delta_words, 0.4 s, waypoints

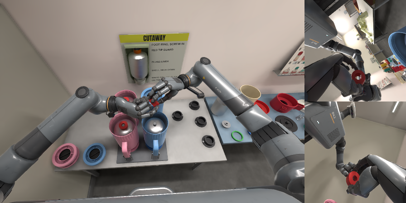R 16 419 329, -74 53 -41, -44 -85 -29, 38, tips 17 20 123, 26 74 125, 6 74 125, -13 40 61. L -2 420 318, 84 8 54, -55 16 82, 25, tips 17 -17 123, 26 -73 125, 6 -45 64, -13 -42 57. Base. Camera 869, 0 79 61, 100 0 0

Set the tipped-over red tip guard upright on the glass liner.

R right 0 close 15t501516497i499490498m500492498r500501496 L right 0 close 1t500501500i500500500m500501501r500500500 B500500500
